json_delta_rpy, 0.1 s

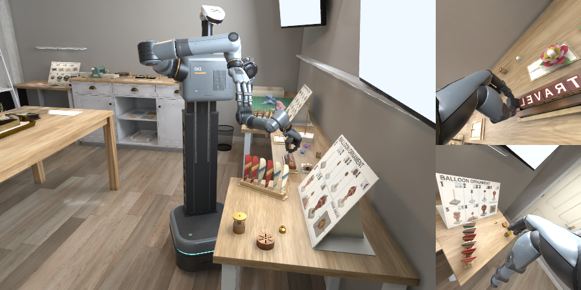R 504 38 386, 0 0 -100, 100 0 0, 96, tips 17 -13 122, 29 106 123, 6 107 125, -18 107 121. L 311 408 70, -32 0 -95, -7 -100 3, 5, tips 17 -31 123, 25 -60 125, 6 -45 64, -14 -43 56. Base. Camera 1665 -406 632, -90 27 -34, 28 96 2

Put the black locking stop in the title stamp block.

{"left": {"position": {"x": -0.1, "y": 0.5, "z": -3.2}, "grip": 0.00}}
